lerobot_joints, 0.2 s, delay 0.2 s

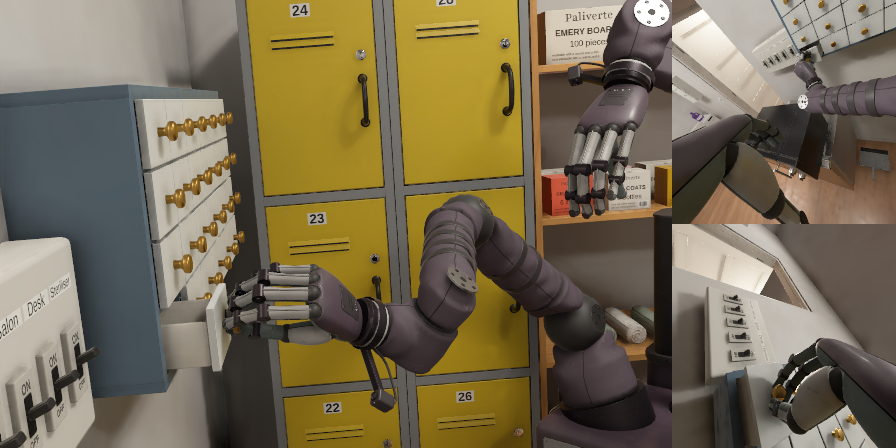R joints 2 40 29 75 16 -60 -112, 854 -231 1317, 70 -71 0, 51 50 70, 2, tips 17 33 139, 22 56 140, 4 45 139, -12 47 136, -27 50 121. L joints -57 4 4 84 -42 89 54, 413 13 1405, 0 0 -100, -100 0 0, 114, tips 15 24 137, 21 -109 141, 4 -109 141, -13 -110 136, -28 -111 118. Torso joints 525. Camera 1345 416 1565, -71 -68 -17, -68 73 -8
{"right_j1.pos": 1.6, "right_j2.pos": 39.8, "right_j3.pos": 28.7, "right_j4.pos": 75.4, "right_j5.pos": 16.0, "right_j6.pos": -60.3, "right_j7.pos": -112.5, "right_grip.pos": 2, "right_thumb_x.pos": 16.6, "right_thumb_y.pos": 33.1, "right_thumb_z.pos": 138.7, "right_index_x.pos": 22.2, "right_index_y.pos": 55.7, "right_index_z.pos": 139.9, "right_middle_x.pos": 4.2, "right_middle_y.pos": 45.1, "right_middle_z.pos": 139.3, "right_ring_x.pos": -12.5, "right_ring_y.pos": 47.2, "right_ring_z.pos": 136.2, "right_little_x.pos": -27.3, "right_little_y.pos": 49.6, "right_little_z.pos": 120.8, "left_j1.pos": -57.0, "left_j2.pos": 3.8, "left_j3.pos": 4.3, "left_j4.pos": 84.4, "left_j5.pos": -41.6, "left_j6.pos": 88.6, "left_j7.pos": 54.4, "left_grip.pos": 100, "left_thumb_x.pos": 15.0, "left_thumb_y.pos": 24.4, "left_thumb_z.pos": 137.4, "left_index_x.pos": 21.1, "left_index_y.pos": -109.2, "left_index_z.pos": 140.6, "left_middle_x.pos": 4.0, "left_middle_y.pos": -109.3, "left_middle_z.pos": 140.5, "left_ring_x.pos": -12.5, "left_ring_y.pos": -110.0, "left_ring_z.pos": 135.9, "left_little_x.pos": -28.1, "left_little_y.pos": -111.1, "left_little_z.pos": 118.1, "t1.pos": 524.8}

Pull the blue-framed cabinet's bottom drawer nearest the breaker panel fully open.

{"right_j1.pos": -1.2, "right_j2.pos": 36.9, "right_j3.pos": 29.2, "right_j4.pos": 82.5, "right_j5.pos": 19.0, "right_j6.pos": -66.3, "right_j7.pos": -114.2, "right_grip.pos": 0, "right_thumb_x.pos": 19.3, "right_thumb_y.pos": 65.5, "right_thumb_z.pos": 123.7, "right_index_x.pos": 19.0, "right_index_y.pos": 35.6, "right_index_z.pos": 130.9, "right_middle_x.pos": 5.0, "right_middle_y.pos": 38.2, "right_middle_z.pos": 133.9, "right_ring_x.pos": -12.5, "right_ring_y.pos": 47.2, "right_ring_z.pos": 136.2, "right_little_x.pos": -27.3, "right_little_y.pos": 49.6, "right_little_z.pos": 120.8, "left_j1.pos": -57.0, "left_j2.pos": 3.8, "left_j3.pos": 4.3, "left_j4.pos": 84.4, "left_j5.pos": -41.6, "left_j6.pos": 88.5, "left_j7.pos": 54.4, "left_grip.pos": 100, "left_thumb_x.pos": 15.0, "left_thumb_y.pos": 24.4, "left_thumb_z.pos": 137.4, "left_index_x.pos": 21.1, "left_index_y.pos": -109.2, "left_index_z.pos": 140.6, "left_middle_x.pos": 4.0, "left_middle_y.pos": -109.3, "left_middle_z.pos": 140.5, "left_ring_x.pos": -12.6, "left_ring_y.pos": -110.0, "left_ring_z.pos": 135.9, "left_little_x.pos": -28.1, "left_little_y.pos": -111.1, "left_little_z.pos": 118.1, "t1.pos": 524.8}
